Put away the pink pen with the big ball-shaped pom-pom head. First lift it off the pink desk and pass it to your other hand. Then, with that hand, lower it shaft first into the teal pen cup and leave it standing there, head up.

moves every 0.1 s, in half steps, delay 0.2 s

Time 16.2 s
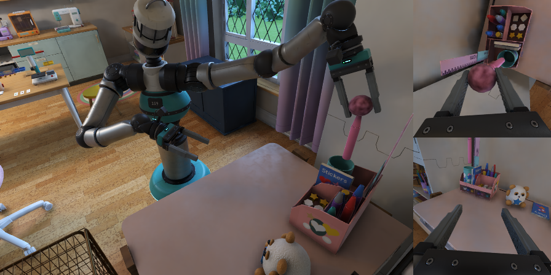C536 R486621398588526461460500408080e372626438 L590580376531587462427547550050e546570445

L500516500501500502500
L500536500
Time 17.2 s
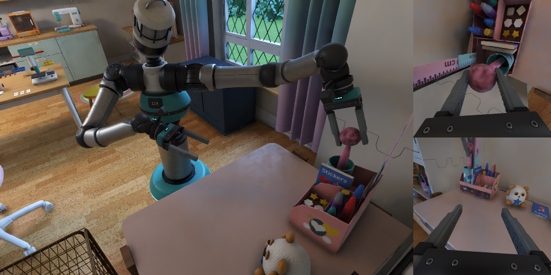C536 R486621398588527461460500408080e372626438 L590605375528589463426544550050e552583453

L500518500
L500510500
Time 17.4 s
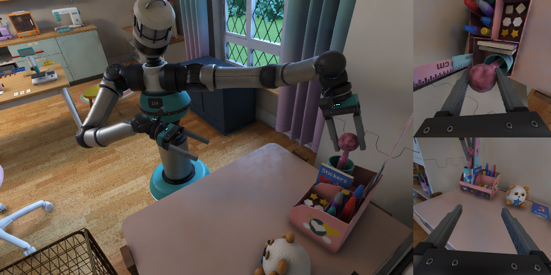C536 R486621398588527461460500408080e372626438 L590609375528589464425544550050e553585454

hold
hold
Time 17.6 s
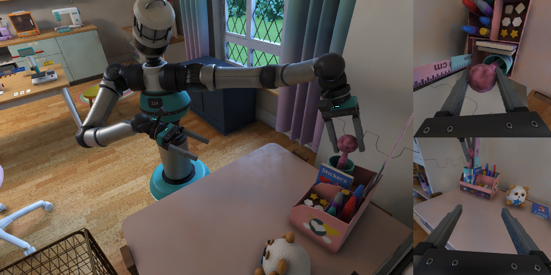C536 R486620398588526461460500408080e372626438 L590610375528589463426544550050e553586455

L504510501501500502500
hold
hold
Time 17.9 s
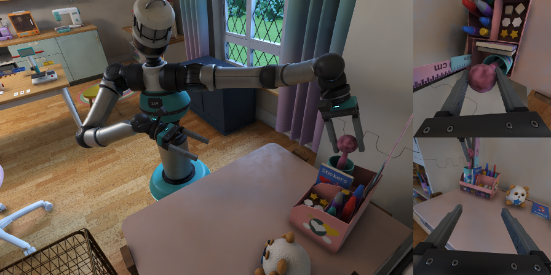C536 R486621398588526461460500408080e372626438 L590610375528589463426544550050e553586455

L503510501500500500518
hold
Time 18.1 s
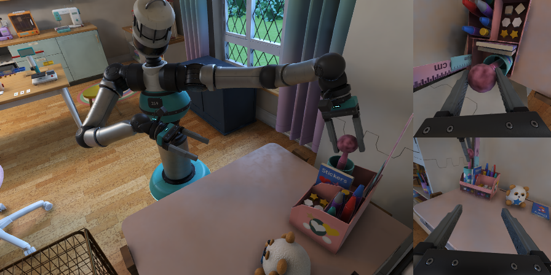C536 R486621398588526461460500408080e372626438 L590610375527589463426544551050e553586455

hold
hold
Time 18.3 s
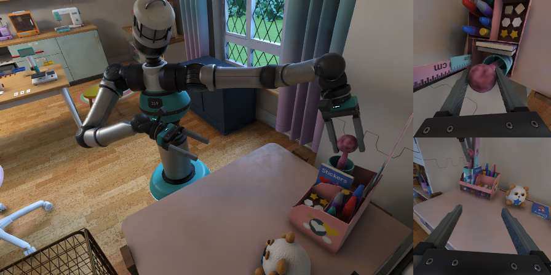C536 R486621398588526461460500408080e372626438 L590611375527589463426544551055e553586455

L500496500500500500512
L494482506
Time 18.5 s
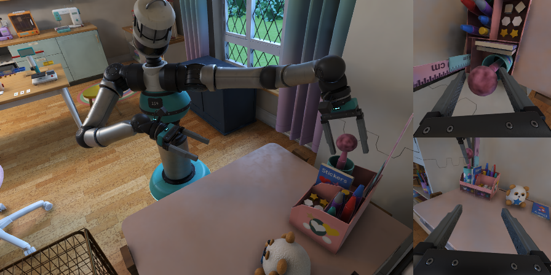C536 R487621398588527461460500408080e372626438 L591612375527589463426544551068e553586455

L488460515
L480434526
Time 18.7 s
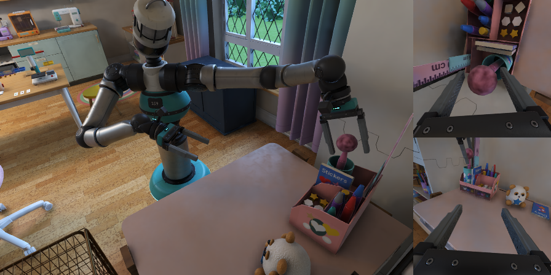C536 R486621398588526461460500408080e372626438 L590611375527589463426544551077e553586455

L474416533
L471406538
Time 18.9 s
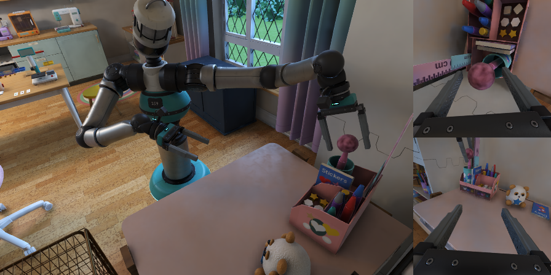C536 R486621398588526461460500408080e372626438 L589607377527589463426544551080e553586456

L473408537
L478430527
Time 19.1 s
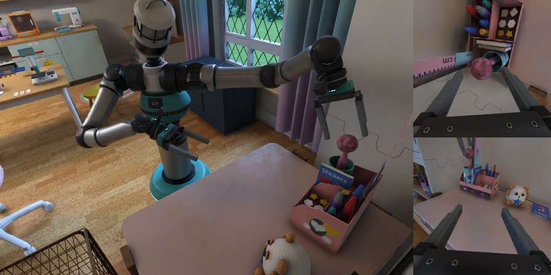C536 R486621398588526461460500408080e372626438 L586598381527589463426544550080e553584455

L487458517
L494482508
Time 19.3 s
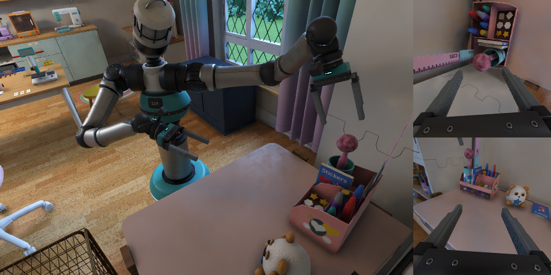C536 R486621398588526461460500408080e372626438 L583588385527589463426544550080e552581455

hold
L500498500
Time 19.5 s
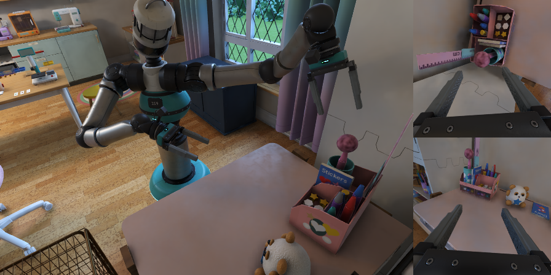C536 R486621398588526461460500408080e372626438 L582584387527589463426544550080e552579454

hold
hold
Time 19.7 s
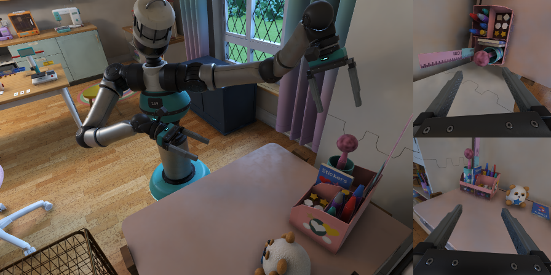C536 R486621398588526461460500408080e372626438 L582582387527589463426544550080e552579454

hold
hold
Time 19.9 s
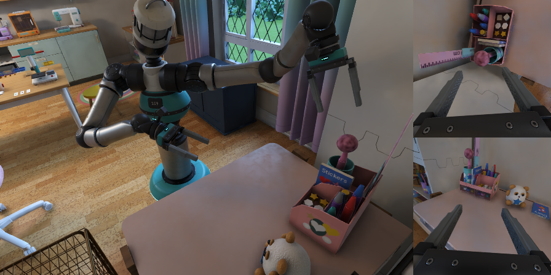C536 R486621398588526461460500408080e372626438 L582582387527589463426544550080e552579454

hold
hold
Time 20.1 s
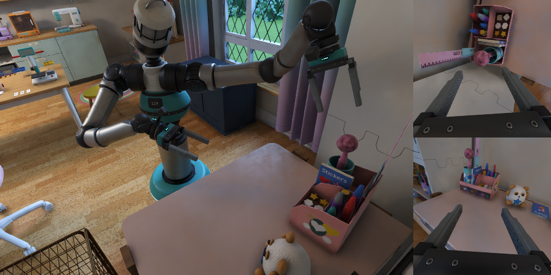C536 R486621398588526461460500408080e372626438 L582582387527589463426544550080e552579454

hold
hold
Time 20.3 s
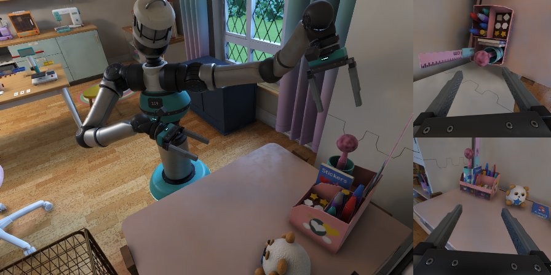C536 R486621398588526461460500408080e372626438 L582582387527589463426544551080e552579454

hold
hold
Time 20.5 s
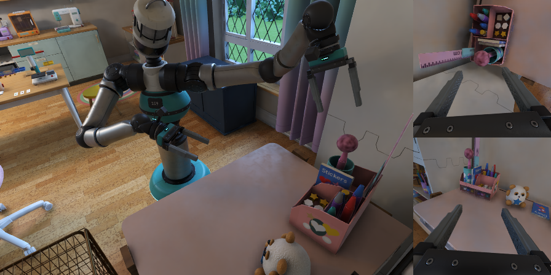C536 R486621398588526461460500408080e372626438 L582582387527589463426544551080e552579454

done
